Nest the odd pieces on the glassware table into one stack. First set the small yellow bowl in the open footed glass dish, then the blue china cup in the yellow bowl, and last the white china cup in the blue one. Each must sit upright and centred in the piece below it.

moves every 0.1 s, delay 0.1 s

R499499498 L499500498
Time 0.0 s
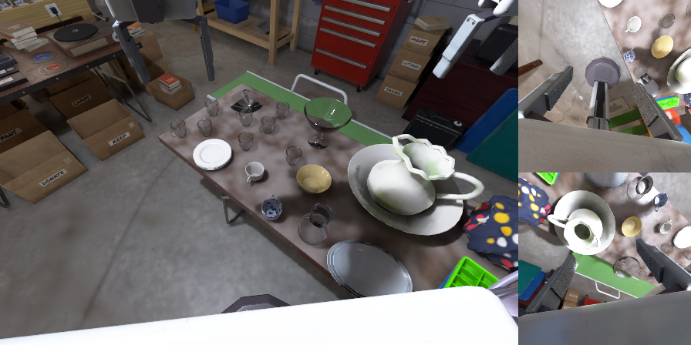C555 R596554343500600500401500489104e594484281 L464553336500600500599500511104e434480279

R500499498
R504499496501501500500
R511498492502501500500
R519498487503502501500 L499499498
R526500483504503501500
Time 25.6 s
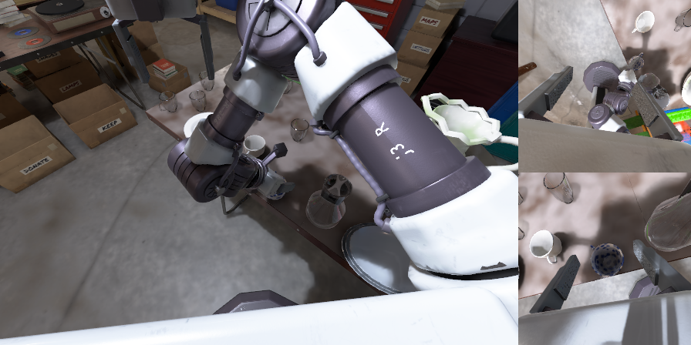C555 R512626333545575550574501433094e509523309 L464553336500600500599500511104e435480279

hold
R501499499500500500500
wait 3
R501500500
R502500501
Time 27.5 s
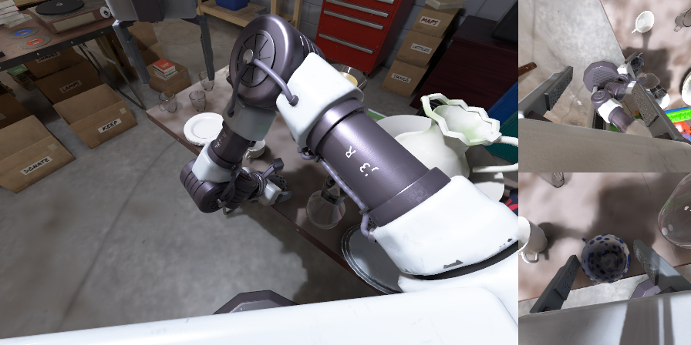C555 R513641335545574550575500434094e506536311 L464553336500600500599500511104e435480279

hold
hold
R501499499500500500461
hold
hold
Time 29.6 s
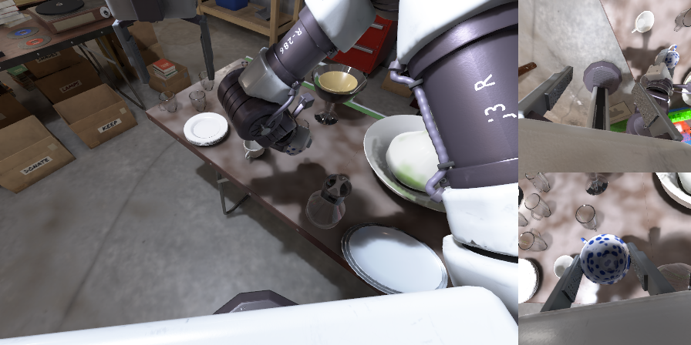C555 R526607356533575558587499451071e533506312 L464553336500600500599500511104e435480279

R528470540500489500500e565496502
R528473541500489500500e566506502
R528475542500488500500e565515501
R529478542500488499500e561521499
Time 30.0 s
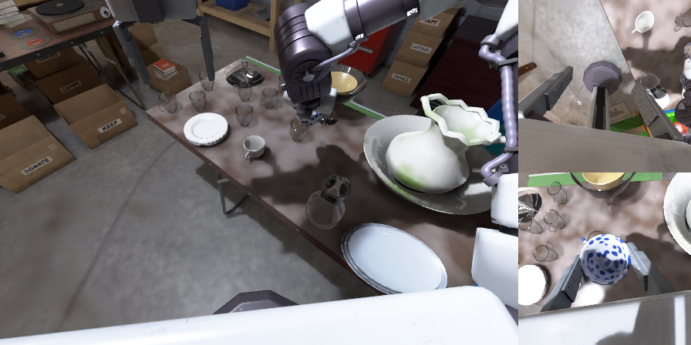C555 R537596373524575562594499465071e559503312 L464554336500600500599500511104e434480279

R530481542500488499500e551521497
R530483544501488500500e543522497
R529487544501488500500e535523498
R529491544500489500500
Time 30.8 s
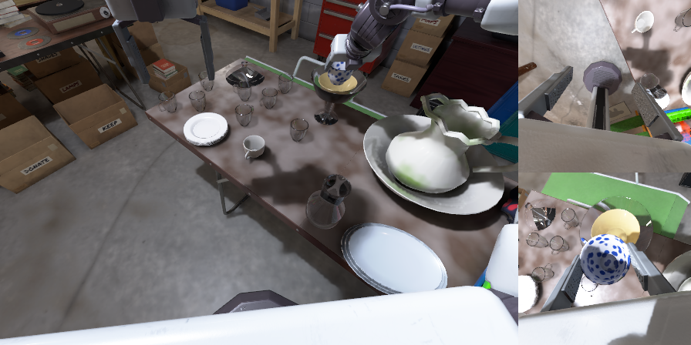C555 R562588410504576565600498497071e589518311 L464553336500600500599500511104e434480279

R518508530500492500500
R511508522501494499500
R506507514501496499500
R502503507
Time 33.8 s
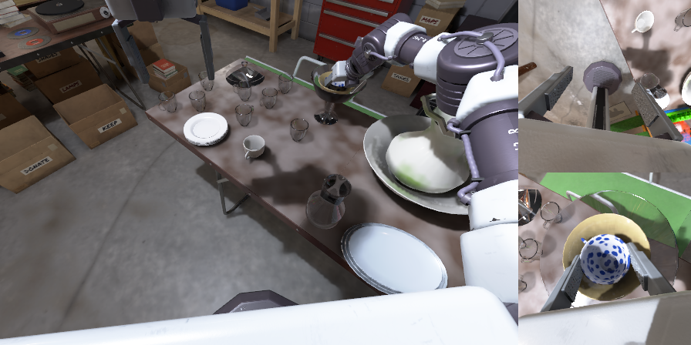C555 R569613428497576565600497508071e580542320 L464553335500600500599500511104e434479279

R499500498500500501510
R499500498500500501508
R499500498
hold
R499493497
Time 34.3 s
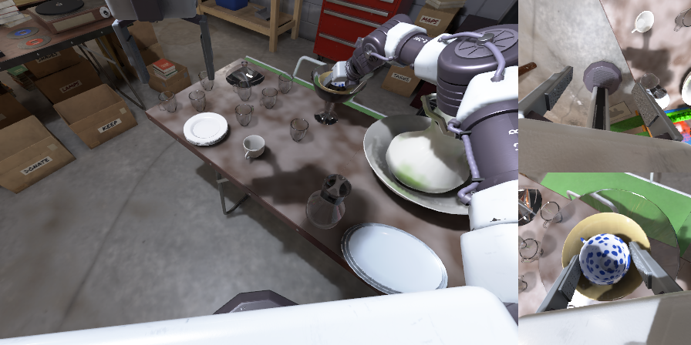C555 R569613428496576565600498508080e580542320 L464553335500600500599500511104e434479278

R499483496
R497471492
R492463487500499500500
R481465480500498500500
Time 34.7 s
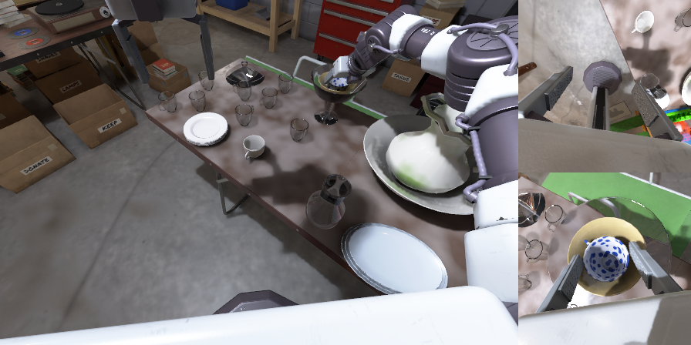C555 R568608426496576565600498508080e582538319 L464553335500600500599500511104e434479278

R466475472501496500500
R456487466501495500500
R451496464502494501500e509489493
R449503464502494501500e503494497
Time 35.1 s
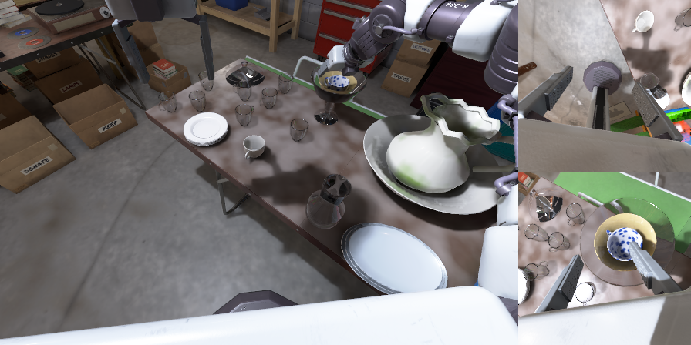C555 R557597416493575566599498513080e589528315 L464553335500600500599500511104e434480279

R450507464502494501500e499498500
R449510465502493501500e495502503
R450512466502493502500e492504505
R451515466502493502500
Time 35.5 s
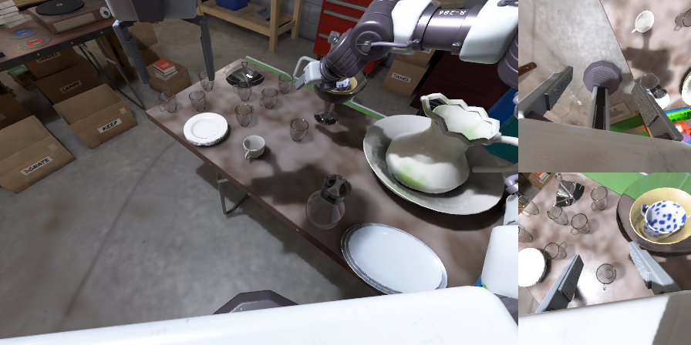C555 R537600402486573567598499521080e590526314 L464553335500600500599500511104e434480279

R451518466502493501500
R451520467502494501500
R453523469502494501500
R455525471502494501500e475517513
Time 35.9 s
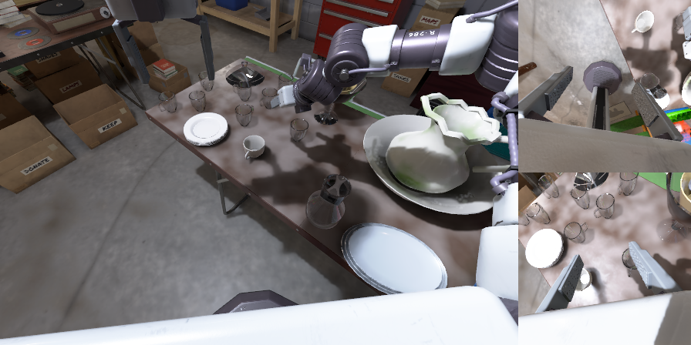C555 R517607388479570568595500530080e584529317 L464553336500600500599500511104e434480279

R458529473502494501500e474518512
R465529478501494501500
R473527484501495501500
R481523489501496501500
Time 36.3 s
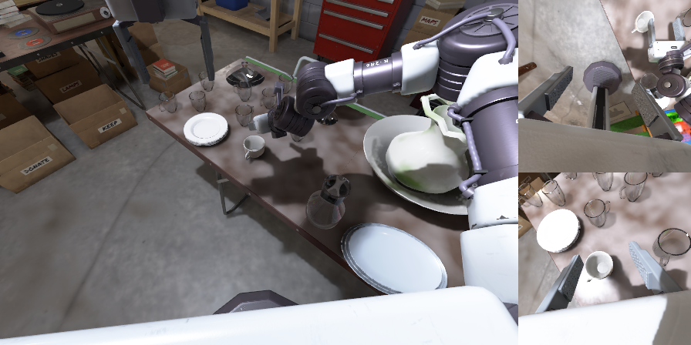C555 R501619378472568568593500538080e575536321 L464554336500600500599500511104e434480279

R488517493
R494510496
hold
hold
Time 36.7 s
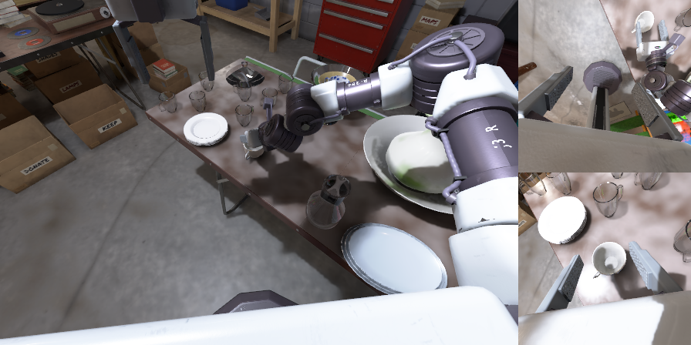C555 R495626374469567567591501541080e571543323 L464554335500600500599500511104e434480279

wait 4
R500499500
hold
hold
hold
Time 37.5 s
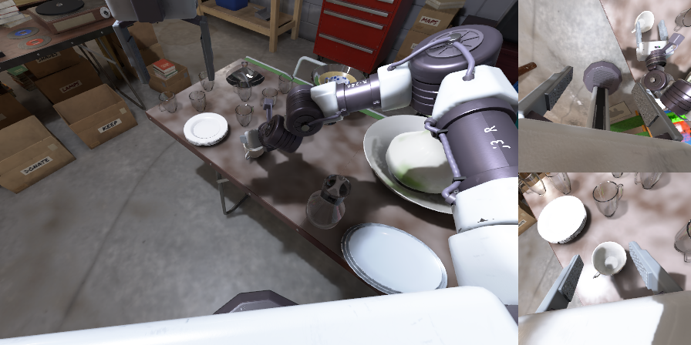C555 R495627375469567567591501541080e571543323 L464553336500600500599500511104e434480279

R499511502501499500515
R498522505501498500500
R498528506501498499500
R498525505
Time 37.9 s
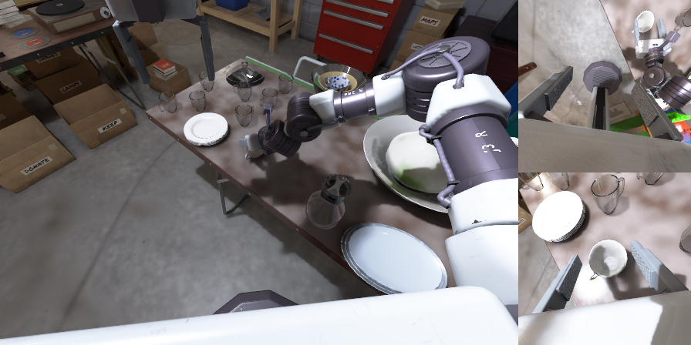C555 R494632376468567567590500543090e571547323 L464553336500600500599500511104e434480279

R498521503501499500500
R498516502e495512501
R499508501e495505501
hold
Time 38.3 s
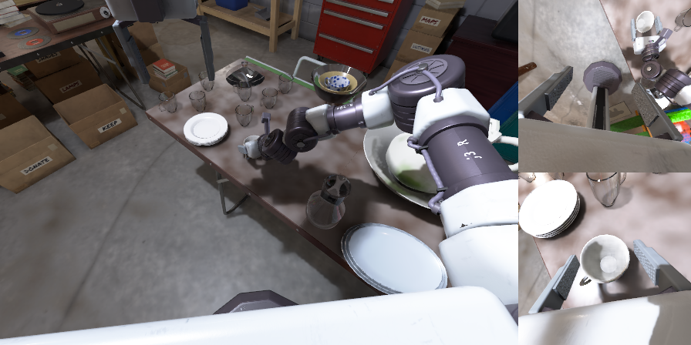C555 R494641378468567567590500544095e569553323 L464553335500600500599500511104e434480279

hold
hold
R500499499500500500461
hold
hold
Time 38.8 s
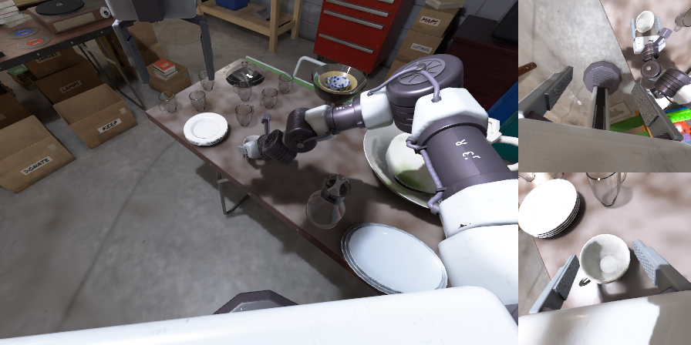C555 R494641378467567567590500544091e568553324 L464553335500600500599500511104e434480279

hold
hold
hold
hold
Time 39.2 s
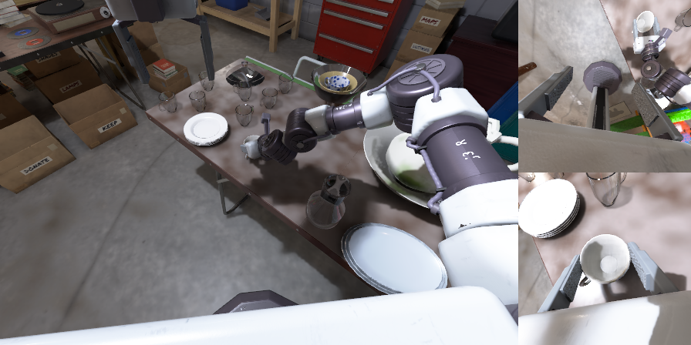C555 R494641378467567567590500544075e568553324 L464553335500600500599500511104e434480279

hold
R500497499
R501487499
R503473501500501500500
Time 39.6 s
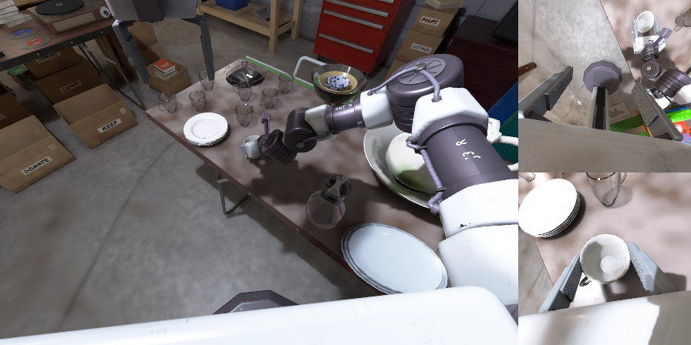C555 R494641378468567567590500544075e568553323 L464553335500600500599500511104e434480279

R509461504500504500500
R515454507499508500500
R523452511499514501500e502469498
R530452514499518501500e499467497
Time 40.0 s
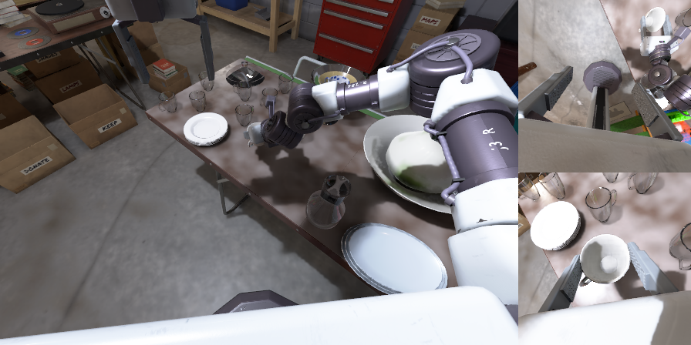C555 R498625381472567569593501537075e571544323 L464553335500600500599500511104e434480279

R535454517499520501500e499470496
R539457518499520501500e500472495
R543461520499520501500e501477495
R546464521499520500500
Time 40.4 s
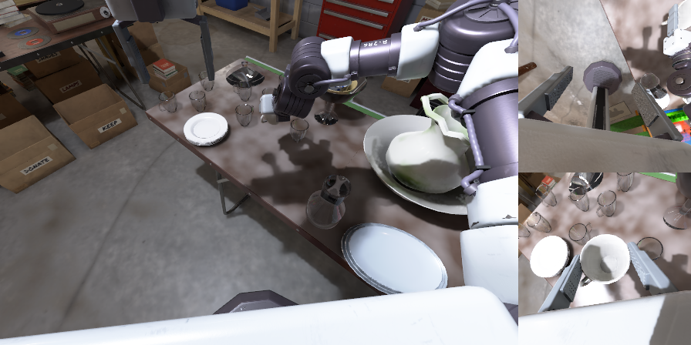C555 R513607388490568573599503511075e573531321 L464553335500600500599500511104e434480279

R548468522498520500500
R549471522499520501500
R551476523499520501500
R551481522499519501500
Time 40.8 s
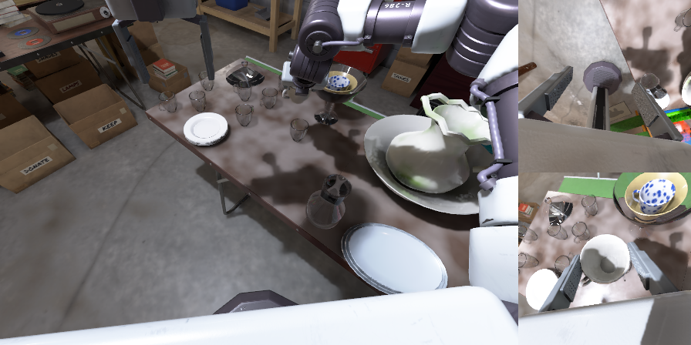C555 R532595398510570571598504482075e574524319 L464553335500600500599500511104e434480279

R550487522499519501500
R548492520499518500500
R541498517500515500500
R533502514500511500500
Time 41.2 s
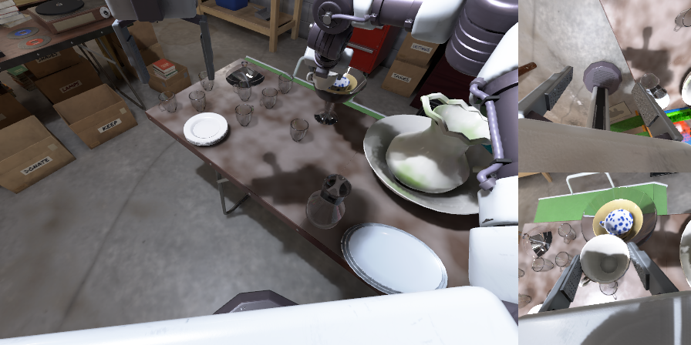C555 R553591407527571565590504457075e574524319 L464553335500600500599500511104e434480279

R523504509500507500500
R514503505500505500500
R506501501
R501499499
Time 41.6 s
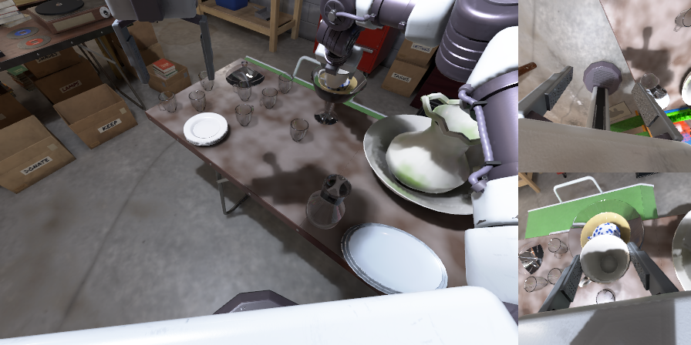C555 R561592411533572561586505448075e572527320 L464553335500600500599500511104e434479278

hold
hold
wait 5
R504498508
R510499519
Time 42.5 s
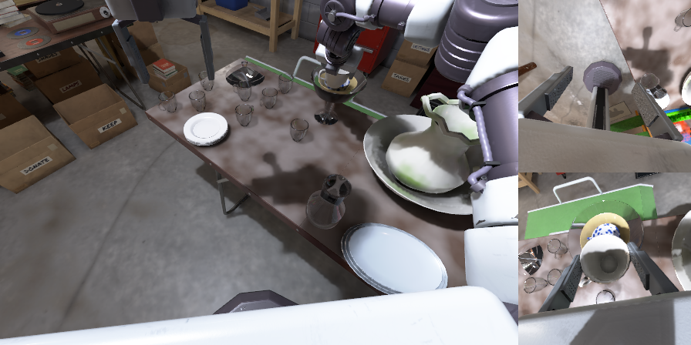C555 R562592411533572561586504448075e572527320 L464553335500600500599500511104e434479278

R514500525500499499500
R515501525
R514504523
R512507519501500499500
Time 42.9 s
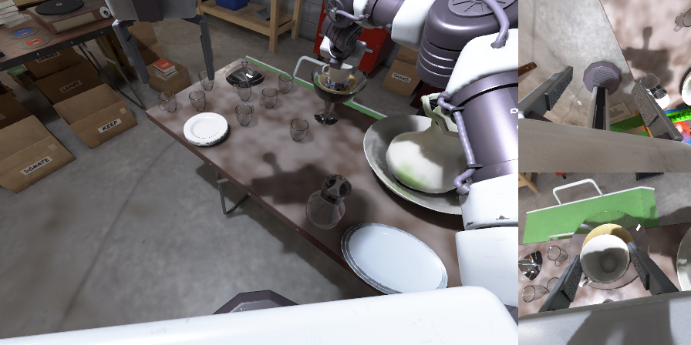C555 R567593421533572561586503449075e566530322 L464553335500600500599500511104e434480278

R508511512
R504515505
R502516500
R500513499
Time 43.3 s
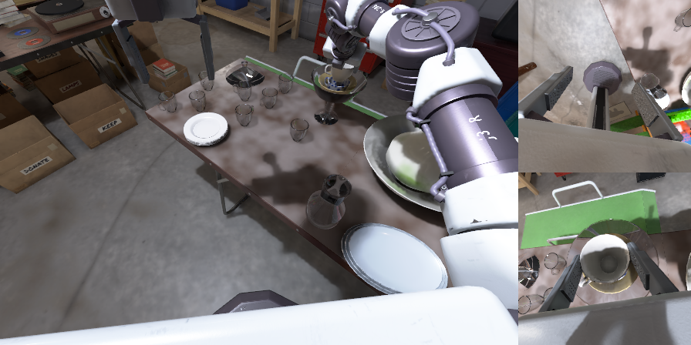C555 R570598428534571561586503449075e559538324 L464553335500600500599500511104e434479278

R500510497
R499507497
hold
hold
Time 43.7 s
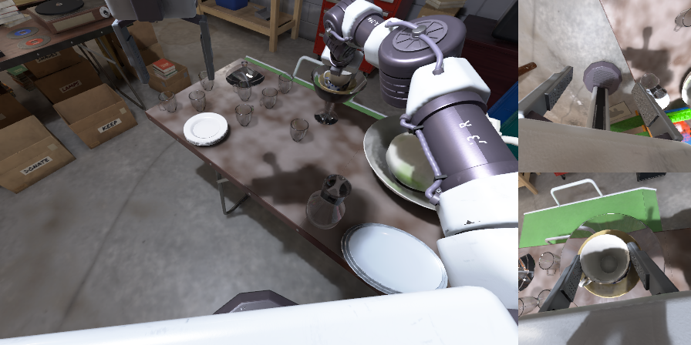C555 R571603428534571562586503449075e558541324 L464553335500600500599500511104e434479278

hold
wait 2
R499499495
hold
R500499496
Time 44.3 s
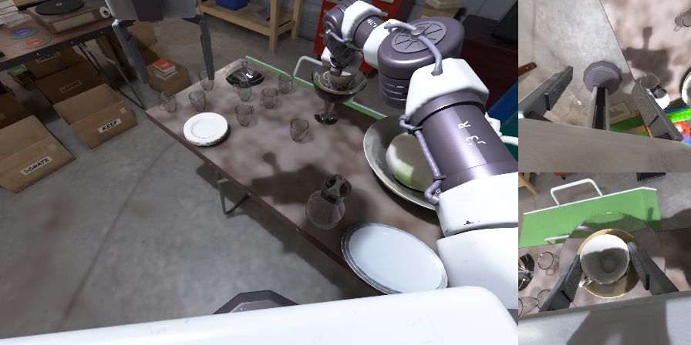C555 R570603428534571562586503449075e559541324 L464553335500600500599500511104e434479278

hold
hold
R500499497500500500520
hold
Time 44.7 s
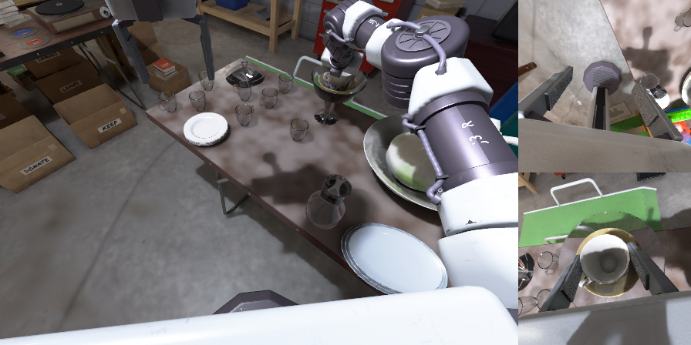C555 R570603428534571562586503449075e559541324 L464553335500600500599500511104e434479278

hold
hold
hold
hold
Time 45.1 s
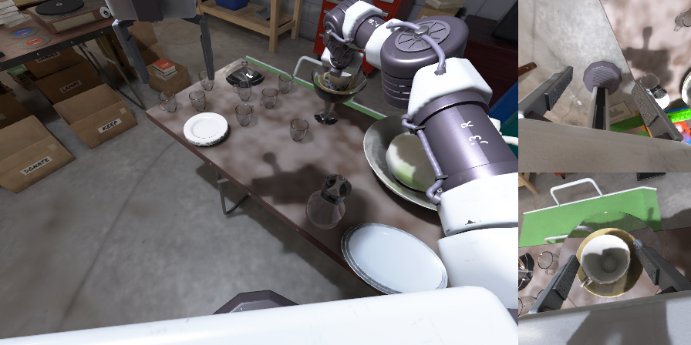C555 R571603428534571562586503449095e559541324 L464553335500600500599500511104e434479278

R499494496
R499487495
R498478494
R496471491
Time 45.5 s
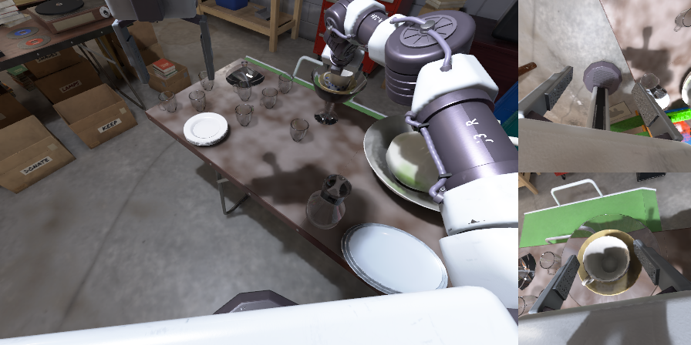C555 R570600427534571562586503449095e560539324 L464553335500600500599500511104e434479278

R493467486
R492467482e508473494
R491472480
R490478481
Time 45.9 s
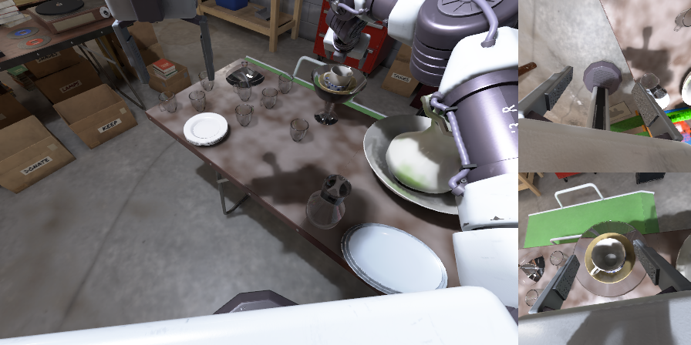C555 R568588422534571562586503449095e564530322 L464553335500600500599500511104e434480278

R491485484
R494490488
R496495492
hold
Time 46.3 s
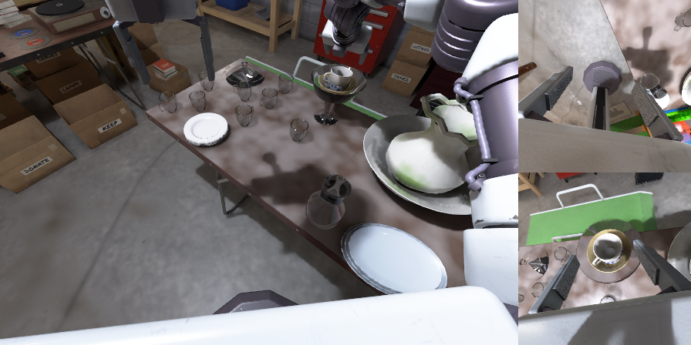C555 R565583417534571562586503449095e568523320 L464554335500600500599500511104e434480279

hold
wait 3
R499499499
hold
hold
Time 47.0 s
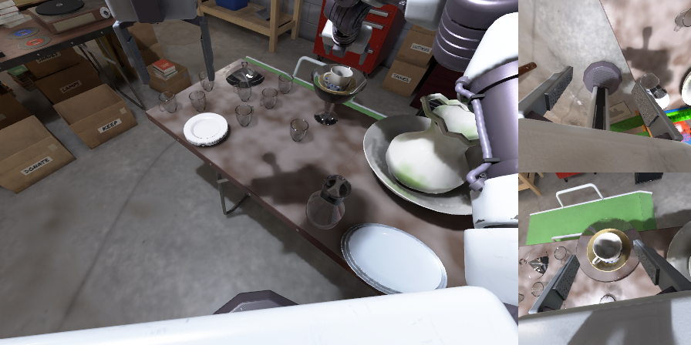C555 R565583417534571562586503449095e568523320 L464554335500600500599500511104e434480279

hold
hold
hold
hold
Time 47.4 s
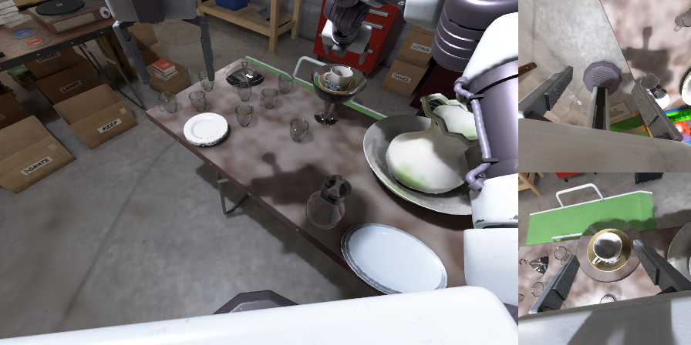C555 R564583417534571562586503449095e568523320 L464554335500600500599500511104e434480279

hold
hold
hold
hold
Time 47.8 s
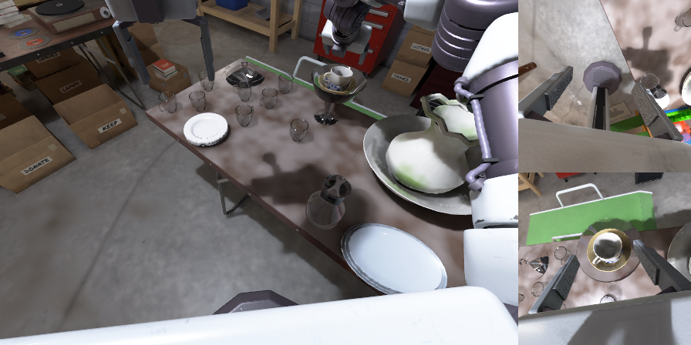C555 R564583417534571562586503449095e568523320 L464554335500600500599500511104e434480279

done
